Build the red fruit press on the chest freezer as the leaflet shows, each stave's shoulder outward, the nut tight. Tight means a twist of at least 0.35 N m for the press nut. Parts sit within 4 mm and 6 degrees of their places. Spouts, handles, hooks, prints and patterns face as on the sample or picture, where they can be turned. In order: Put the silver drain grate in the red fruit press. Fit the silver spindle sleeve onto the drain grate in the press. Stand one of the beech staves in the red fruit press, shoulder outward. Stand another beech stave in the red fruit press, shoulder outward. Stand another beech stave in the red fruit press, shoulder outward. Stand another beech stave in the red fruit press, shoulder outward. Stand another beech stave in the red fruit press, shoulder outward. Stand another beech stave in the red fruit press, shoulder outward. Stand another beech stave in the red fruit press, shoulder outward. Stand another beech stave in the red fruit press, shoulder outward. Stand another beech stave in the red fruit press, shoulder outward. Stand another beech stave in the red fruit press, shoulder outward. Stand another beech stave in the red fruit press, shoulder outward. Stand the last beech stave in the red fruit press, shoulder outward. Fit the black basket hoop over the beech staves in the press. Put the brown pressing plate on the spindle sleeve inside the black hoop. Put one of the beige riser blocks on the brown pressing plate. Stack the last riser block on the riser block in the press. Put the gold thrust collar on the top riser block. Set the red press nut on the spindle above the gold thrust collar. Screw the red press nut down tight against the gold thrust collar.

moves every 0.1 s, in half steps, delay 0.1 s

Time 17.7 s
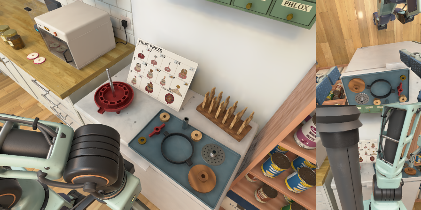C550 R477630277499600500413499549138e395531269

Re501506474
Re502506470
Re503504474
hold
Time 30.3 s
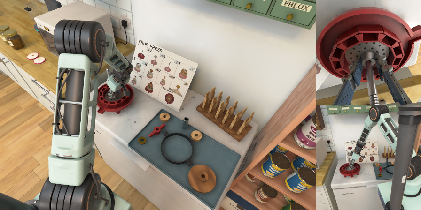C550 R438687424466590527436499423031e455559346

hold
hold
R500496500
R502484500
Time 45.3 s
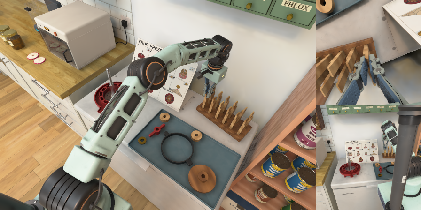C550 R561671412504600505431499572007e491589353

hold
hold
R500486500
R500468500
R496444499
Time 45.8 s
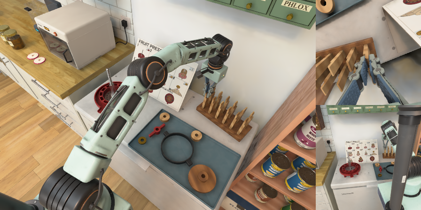C550 R560669412504600505431499572006e491588353

R488432498500498500500
R464434497500488500500e462454496
R438446493500478500500
R414460492500462500500
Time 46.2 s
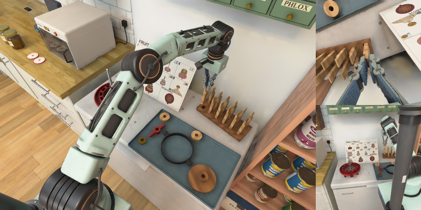C550 R555656411504600506427499568006e487581352

R400476488498448500500
R386488487498432500500
R376494489498420500500
R374498486498418502500
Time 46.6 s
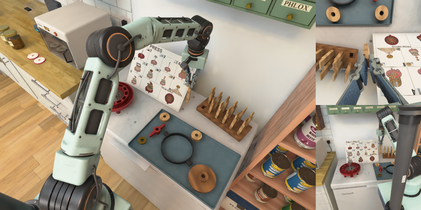C550 R532651409502600507405500530006e470564347

R374500486498418502500
R370498486498414502500
R372498486498416502500e457462461
R374498486498416502500
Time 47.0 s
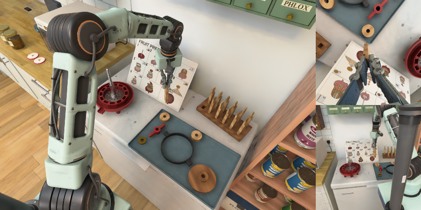C550 R504650407498600506406500467006e458551337

R372498488500414502500
R372498486500416502500
R374498486500416500500
R374498486498416500500
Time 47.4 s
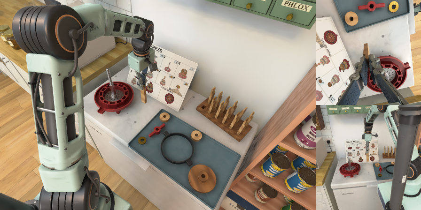C550 R476650404494600504444500417006e451544328

R372498488498416502500
R372498496500416502500
R376500507500416502500e470508508
R383500531500416500500
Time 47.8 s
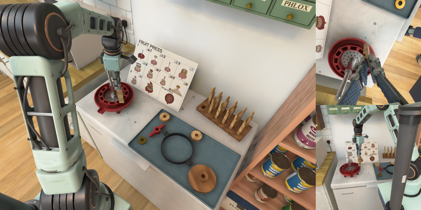C550 R448650403493600499506499400006e446542325

R394500558500416500500
R419500585500420502500
R440502602500420502500
R460510596502430502500
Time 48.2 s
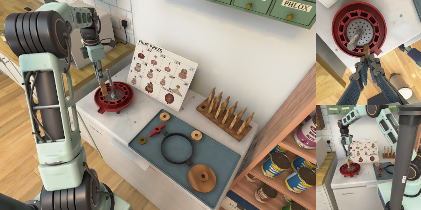C550 R428649417495600494564498423006e440550336

R471516580502442502500
R483520552504460501500
R490522527504476501500
R498510508502490500500
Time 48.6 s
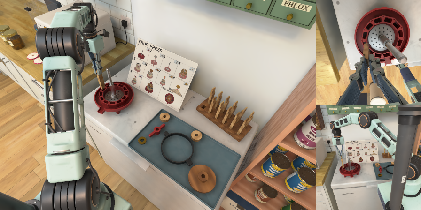C550 R422654433497600493589499455006e438567352

hold
R502500500
R500500500500500500500
R500502500
R500510498
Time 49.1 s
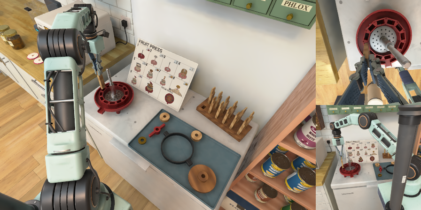C550 R422654433497600493590500456006e438568353

R500518498
R500518500
R500518500
R500522500
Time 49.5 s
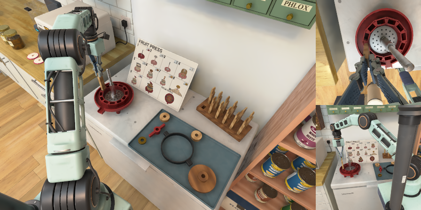C550 R422657433497600493590499456006e439568353

R500526500
R500526500
R500522500e491506504
hold
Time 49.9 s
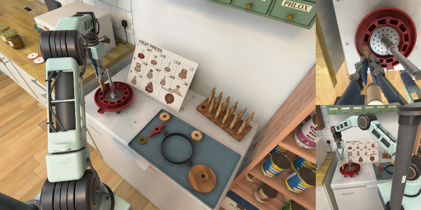C550 R422663433497600493590500456006e438570354

R500502500
hold
hold
R500500500500500500514
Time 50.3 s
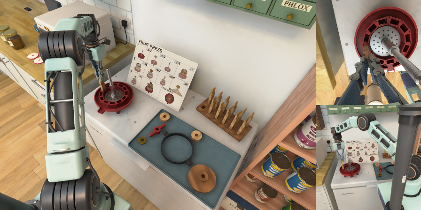C550 R422664433497600493590500456006e437570354

hold
hold
hold
hold
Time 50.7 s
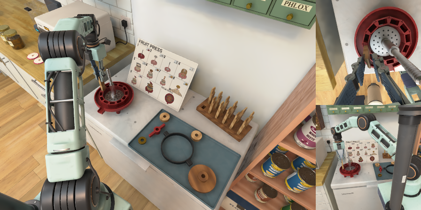C550 R422664433497600493590500456021e437570354

hold
R500492500
R500478500
R502466500
R502458500
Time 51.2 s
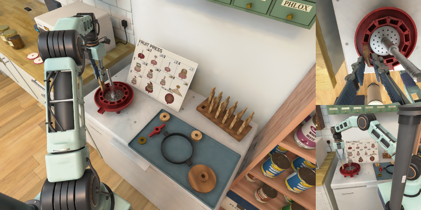C550 R422662433497600493590500456021e438569354

R514462509498504500500
R536474522498508500500
R563490533500516500500
R581500541500530500500
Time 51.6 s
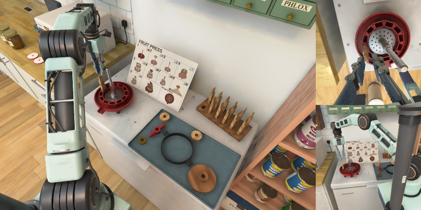C550 R426654435497600493588499453021e439569354

R594502538500548500500
R605506524500566500500
R617506506500580500500
R621504488502584500500
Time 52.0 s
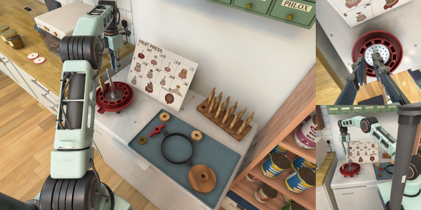C550 R446654442495600494567499426021e448576359

R619504476502586500500
R621504466500590498500e532464474
R622506462500590498500e528468475
R620506461500588500500e529476477
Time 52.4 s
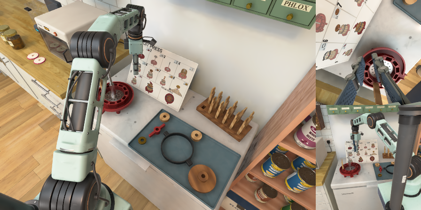C550 R472655437492600498508499400021e458569354

R621506460500588500500
R620506461500588500500
R618506461498588500500
R618506461498588500500
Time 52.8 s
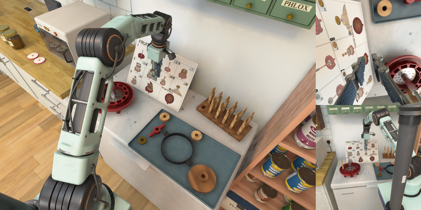C550 R499657428493600504443499418021e465565349

R620506461500588500500
R620506461500588498500
R620506461498588498500e533524507
R620506461500588500500e539530508
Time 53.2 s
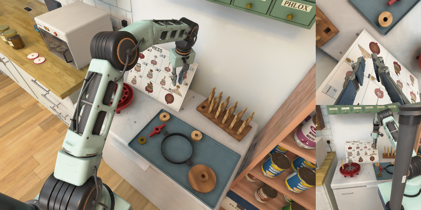C550 R528658418497600507402499480021e475568349

R620506461500588500500
R621506460500588498500
R607506465500580498500
R590504470500568500500
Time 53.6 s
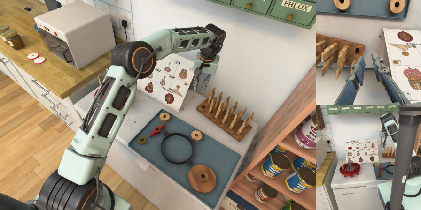C550 R551659410501600507407499538021e484575349

R568504477500550500500
R546502485500532498500
R524500493500518498500
hold
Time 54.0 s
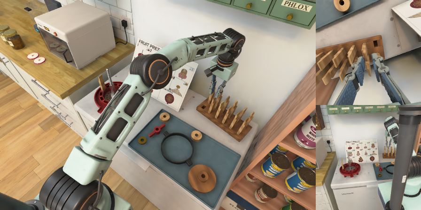C550 R567660404504600505429499571021e494583348

hold
hold
hold
hold
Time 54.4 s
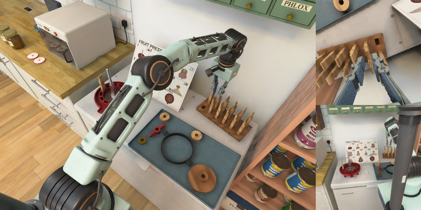C550 R568660404504600505432499573021e495583348

R500514500
R500528500
R500536500
R500536500
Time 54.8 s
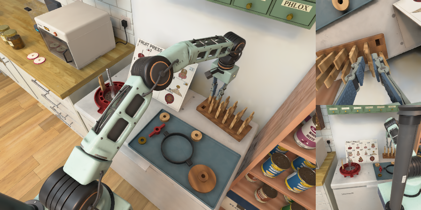C550 R568664404504600505432499573021e494584349

R500536500
R500530500
R500516502
hold
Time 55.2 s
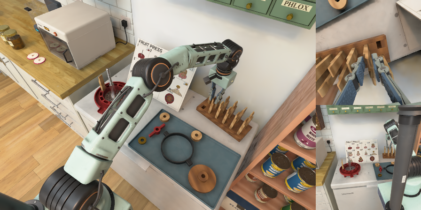C550 R568671404504600505431499573021e495586350

hold
R500498498500500500479
hold
R500500500
hold
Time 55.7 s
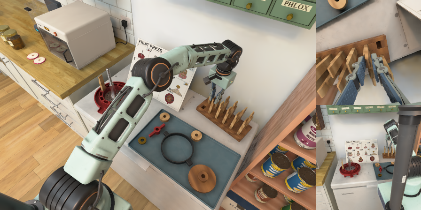C550 R568671404504600505431499573013e495586350

hold
hold
hold
hold
R500486500
